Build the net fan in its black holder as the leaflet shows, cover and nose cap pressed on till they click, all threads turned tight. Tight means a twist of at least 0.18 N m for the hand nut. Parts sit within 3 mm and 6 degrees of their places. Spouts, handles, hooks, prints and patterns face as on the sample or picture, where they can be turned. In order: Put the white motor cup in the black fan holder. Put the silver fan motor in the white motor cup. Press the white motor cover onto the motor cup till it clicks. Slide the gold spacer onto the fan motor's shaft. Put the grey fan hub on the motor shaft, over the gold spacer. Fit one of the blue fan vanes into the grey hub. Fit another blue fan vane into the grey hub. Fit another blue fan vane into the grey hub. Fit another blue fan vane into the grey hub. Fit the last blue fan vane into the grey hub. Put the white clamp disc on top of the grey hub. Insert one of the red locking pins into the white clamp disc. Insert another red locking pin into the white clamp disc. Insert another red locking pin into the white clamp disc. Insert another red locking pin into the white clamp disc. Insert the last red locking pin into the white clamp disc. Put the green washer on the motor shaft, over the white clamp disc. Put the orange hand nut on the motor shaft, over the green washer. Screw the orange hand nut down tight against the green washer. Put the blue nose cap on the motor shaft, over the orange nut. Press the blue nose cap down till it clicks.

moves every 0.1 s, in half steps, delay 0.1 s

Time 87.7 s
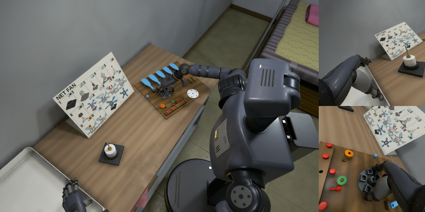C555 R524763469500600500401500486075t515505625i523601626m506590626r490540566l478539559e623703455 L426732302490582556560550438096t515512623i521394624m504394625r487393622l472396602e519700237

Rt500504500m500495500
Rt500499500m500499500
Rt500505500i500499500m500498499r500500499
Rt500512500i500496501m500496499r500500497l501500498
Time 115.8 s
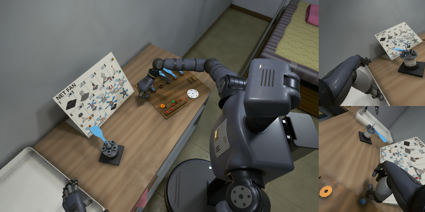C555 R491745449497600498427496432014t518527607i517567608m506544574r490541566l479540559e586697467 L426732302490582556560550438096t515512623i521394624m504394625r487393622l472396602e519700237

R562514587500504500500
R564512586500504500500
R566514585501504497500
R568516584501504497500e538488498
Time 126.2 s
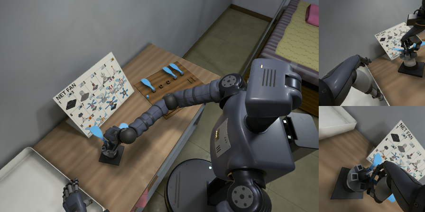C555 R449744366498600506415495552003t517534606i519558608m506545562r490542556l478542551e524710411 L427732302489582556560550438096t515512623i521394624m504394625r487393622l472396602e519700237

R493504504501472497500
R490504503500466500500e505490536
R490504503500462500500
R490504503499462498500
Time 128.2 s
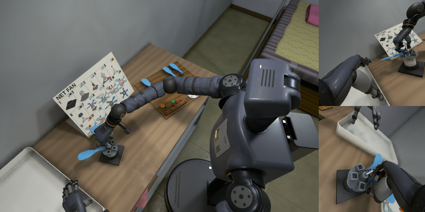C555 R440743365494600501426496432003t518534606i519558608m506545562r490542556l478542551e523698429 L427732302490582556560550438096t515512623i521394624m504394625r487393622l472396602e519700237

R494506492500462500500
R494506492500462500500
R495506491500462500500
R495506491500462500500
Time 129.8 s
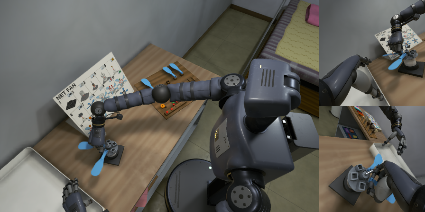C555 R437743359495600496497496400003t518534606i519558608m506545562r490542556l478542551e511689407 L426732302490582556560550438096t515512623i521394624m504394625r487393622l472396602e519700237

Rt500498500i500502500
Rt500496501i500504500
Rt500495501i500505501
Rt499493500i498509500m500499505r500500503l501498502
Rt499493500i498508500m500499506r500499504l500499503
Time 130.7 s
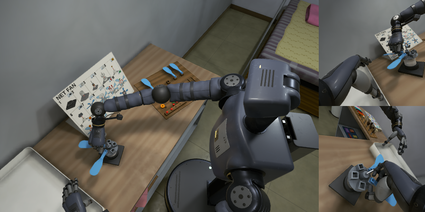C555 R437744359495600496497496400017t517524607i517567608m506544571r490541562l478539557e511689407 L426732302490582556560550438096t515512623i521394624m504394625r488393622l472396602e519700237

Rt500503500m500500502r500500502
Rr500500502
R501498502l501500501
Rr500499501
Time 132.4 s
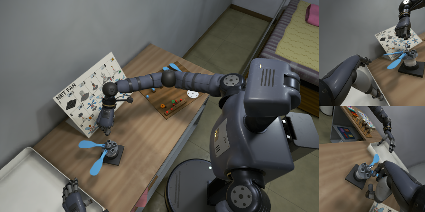C555 R448729379495600497481496402013t517527607i517567608m506544574r490540566l479539559e523690436 L426732302490582556560550438096t515512623i521394624m504394625r487393622l472396602e519700237

R555522593501520497500
R553524594499520498500
R554526596499522498500
R554526596501522497500
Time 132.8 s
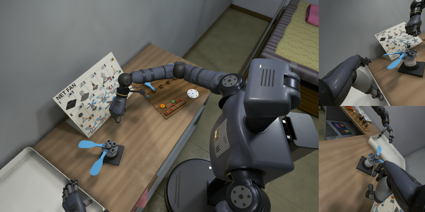C555 R460733399496600497466496406013t517527607i517567608m506544574r490540566l479539559e540692453 L426732302490582556560550438096t515512623i521394624m504394625r487393622l472396602e519700237

R553524594501522497500
R552524592499520498500e580478548
R553524594500520500500
R554526596501522497500
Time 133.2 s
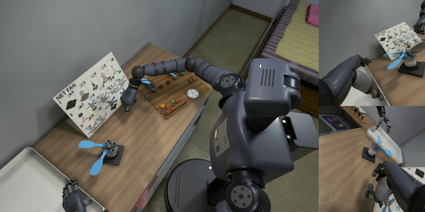C555 R471738420497600498452496413013t517527607i517567608m506544574r490540566l479539559e557690465 L426732302490582556560550438096t515512623i521394624m504394625r487393622l472396602e519700237

R553524594501522497500
R553524594499520498500
R553526594499520498500
R553528594499522498500
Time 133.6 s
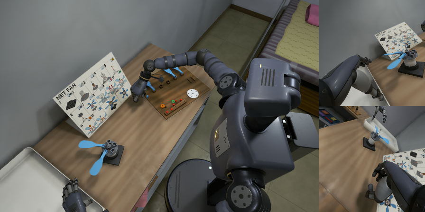C555 R483744440497600498438497421013t517527607i517567608m506544574r490540566l479539559e573683472 L426732302490582556560550438096t515512623i521394624m504394625r487393622l472396602e519700237

R552528592500522500500
R551532591502520499500
R549534587501518497500
R542536575499514498500
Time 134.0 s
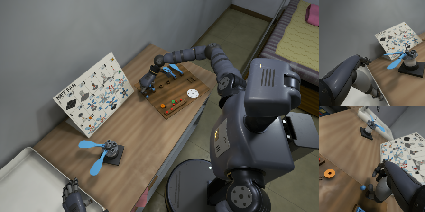C555 R494750460498600499427497432013t517527607i517567608m506544574r490540566l479539559e584676475 L426732302490582556560550438096t515512623i521394624m504394625r487393622l472396602e519700237

R534538559500508500500
R523536538
R511530521
R505518509
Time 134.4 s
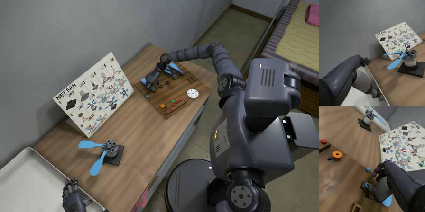C555 R501758473498600498422497437013t517527607i517567608m506544574r490540566l479539559e587675475 L426732302490582556560550438096t515512623i521394624m504394625r488393622l472396602e519700237

hold
hold
hold
R502510499
R502520499e493506499
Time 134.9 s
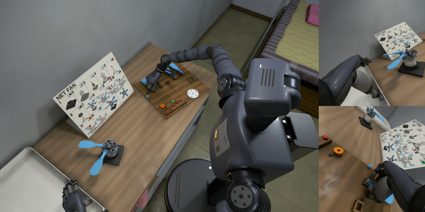C555 R502760474498600498422497437013t517527607i517567608m506544574r490540566l479539559e587677475 L426732302490582556560550438096t515512623i521394624m504394625r487393622l472396602e519700237

R502522499500502500500
R501514502500502500500
R502510499
hold
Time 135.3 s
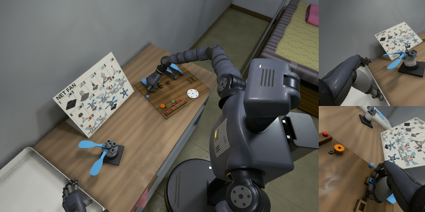C555 R502764474498600499422498438013t517527607i517567608m506544574r490540566l479539559e586678474 L426732302490582556560550438096t515512623i521394624m504394625r488393622l472396602e519700237

hold
hold
Rt500505500i500495500
hold
Ri501495500
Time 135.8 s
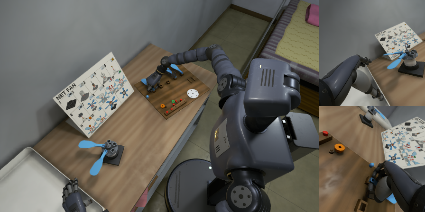C555 R502764474498600499422498438010t517529607i518564608m506544574r490540566l479539559e586678474 L426732302490582556560550438096t515512623i521394624m504394625r488393622l472396602e519700237

Ri501495500
Rt500501500i500495500
Rt500502500i500495500
Rt500503500i500500499
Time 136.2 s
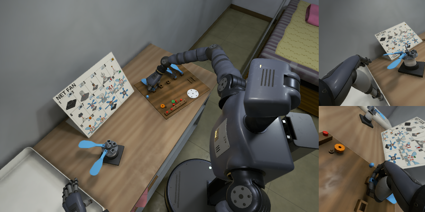C555 R502764474498600498422498438004t517532607i518559608m507544574r490540566l479539559e586678474 L426732302490582556560550438096t515512623i521394624m504394625r487393622l472396602e519700237

Rt501502498i501497498m500500499
Rt501506496i501493496m500500497r500500497l500500497
Rt501508495i502490495
Rm500500497r500500497l501500497
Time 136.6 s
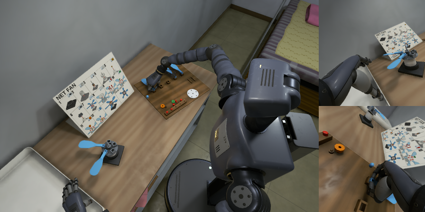C555 R502764474498600498422498438003t518533606i518558608m507544573r490540565l479539559e586678474 L426732302490582556560550438096t515512623i521394624m504394625r487393622l472396602e519700237

Rt501509496i502489495m500500497r500500497l501501498
Rm500500497l501501498
Ri502489494m500500497r500500497l500500498
Rm500500497l500500498
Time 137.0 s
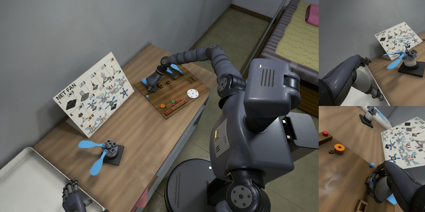C555 R502764474498600498422498437002t518534606i518558608m507544568r490540561l479540555e586678474 L426732302490582556560550438096t515512623i521394624m504394625r487393622l472396602e519700237

R501488502m500500497r500501497l500500498
R500466500
R495448491m500500497r500501498l500501498
R486444474500502500500
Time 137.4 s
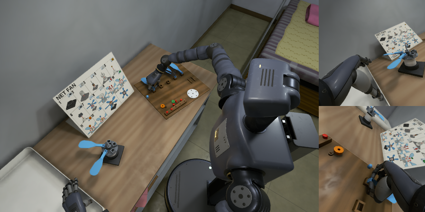C555 R502761474498600498422498437002t518534606i520557608m507544565r490541558l479540553e586676475 L426732302490582556560550438096t515512623i521394624m504394625r487393622l472396602e519700237

R473450449499504498500
R460458429500508496500m500501499r500501499l500501499
R451464417500510496500
R450468411500510496500
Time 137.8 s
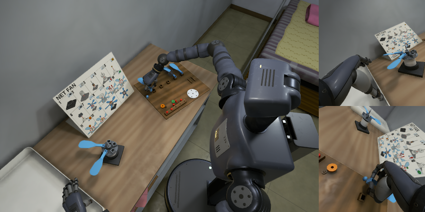C555 R495750462500600499419499441003t518534606i520557608m507545563r490542556l478542551e587672476 L426732302490582556560550437096t515512623i521394624m504394625r487393622l472396602e519700237

R451472408500510496500
R448476408500512496500
R448478408499512494500
R448480408499512494500
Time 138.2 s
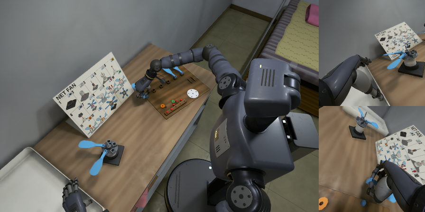C555 R485744443503600499415502447003t518534606i520557608m507545562r490542556l478542551e579678474 L426732302490582556560550437096t515512623i521394624m504394625r488393622l472396602e519700237

R449480409500512496500
R449480409500512496500
R449478409500512496500e423528466
R448480408500512496500
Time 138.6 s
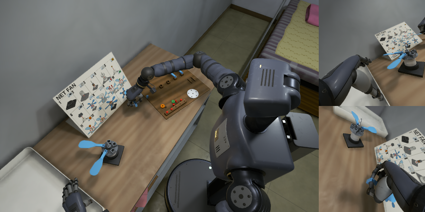C555 R474740423507600498411506454003t518534606i520557608m507545562r490542556l478542551e566687469 L426732302490582556560550437096t515512623i521394624m504394625r487393622l472396602e519700237

R446480408500512496500
R449480409499510494500
R449478409499510494500
R449480409500512496500
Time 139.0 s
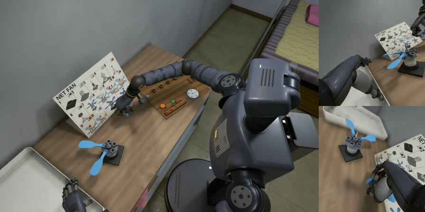C555 R464736406511599497408509461003t518534606i520557608m507545562r490542556l478542551e549692459 L426732302490582556560550437096t515512623i521394624m504394625r488393622l472396602e519700237

R448482408500512496500
R448484408500510496500
R449488409498510496500
R453490412498510496500
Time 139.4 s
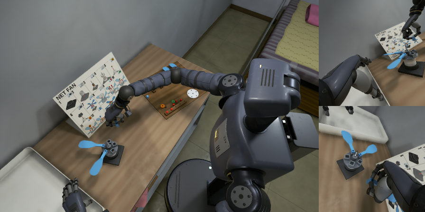C555 R452732384515599495406513469003t518534606i520557608m507545562r490542556l478542551e532694444 L426732302490582556560550437096t515512623i521394624m504394625r488393622l472396602e519700237

R458500421499508498500e446492429
R463510431500504500500
R473520453500502500500
R488528477
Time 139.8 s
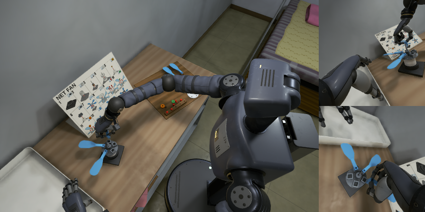C555 R443733368517598494405515474003t518534606i520557608m507545562r490542556l478542551e521693429 L426732302490582556560550438096t515512623i521394624m504394625r488393622l472396602e519700237

R497524495
R500514500
hold
hold
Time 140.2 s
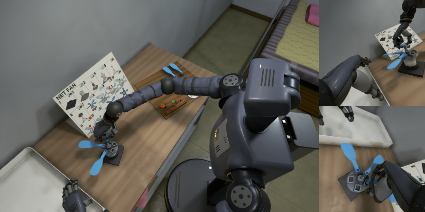C555 R442737367517598494405515474003t518534606i520557608m507545562r490542556l478542551e520695426 L426732302490582556560550437096t515512623i521394624m504394625r488393622l472396602e519700237

hold
hold
hold
R505504502505510504500
R507508501508520507500
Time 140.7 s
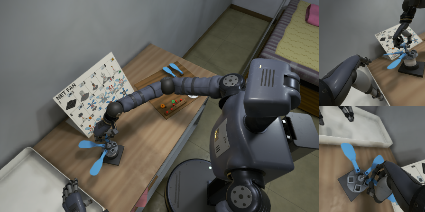C555 R442737366517598494405515474003t518534606i520557608m507545562r490542556l478542551e520695426 L426732302490582556560550438096t515512623i521394624m504394625r487393622l472396602e519700237

R506510499507514505500
R502506499
R498504501
hold
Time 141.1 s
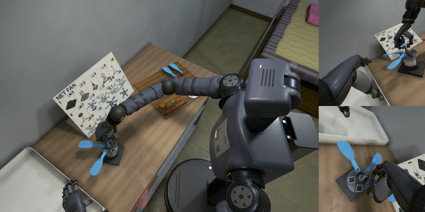C555 R443739367513599497402512483003t518534606i520557608m507545562r490542556l478542551e521696426 L426732302490582556560550438096t515512623i521394624m504394625r487393622l472396602e519700237

R498500501504500503500
R500500500507500510500
R504500498511500517500
R508502498512500518500
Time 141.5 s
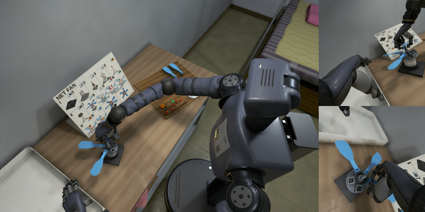C555 R442739367510599500402510484003t518534606i520557608m507545562r490542556l478542551e521697426 L426732302490582556560550438096t515512623i521394624m504394625r487393622l472396602e519700237

R506504499511500517500
R505506497509500513500
R504506498t502509496i501489493r499501500
R502508499501500502500
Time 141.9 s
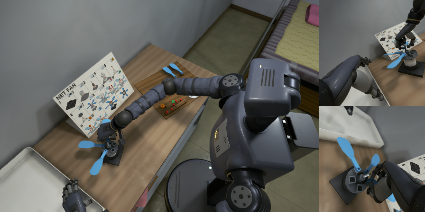C555 R443740367499600507401500484003t518534606i520557608m507545562r490542556l478542551e522698427 L426732302490582556560550438096t515512623i521394624m504394625r487393622l472396602e519700237

hold
hold
hold
R500510500497500499500t503515492i504484489m500500501l501500501
